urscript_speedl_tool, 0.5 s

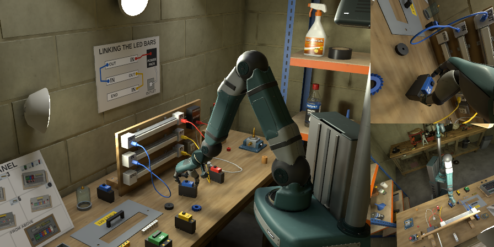R 12 759 1428, 12 93 36, -94 0 33, 39, tips 15 10 124, 15 84 125, 6 44 72. Base. Camera 822, 0 33 94, 100 0 0

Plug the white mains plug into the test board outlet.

speedl(in_tool([-0.047, -0.001, -0.135, 0.00, 0.06, 0.09]), a=5)
rq_move(154)
set_thumb([0.000, 0.000, 0.000])
set_index([0.000, 0.000, 0.000])
set_middle([0.000, -0.001, 0.002])
set_base([0.000, 0.000, 0.000])
